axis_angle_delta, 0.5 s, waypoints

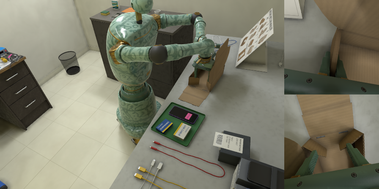R 582 -77 76, 0 0 -100, -99 13 0, 72. L 622 113 29, 59 -8 -80, -15 -99 0, 9. Base. Camera 782 -1042 814, -42 62 -66, 87 48 -11

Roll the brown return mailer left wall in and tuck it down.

right position: 0.0 0.0 -0.9; rotation: 0.11 0.99 0.12 0.9; gripper: 7.2
left position: 0.1 0.0 0.3; rotation: -0.52 -0.55 -0.65 0.5; gripper: 0.6
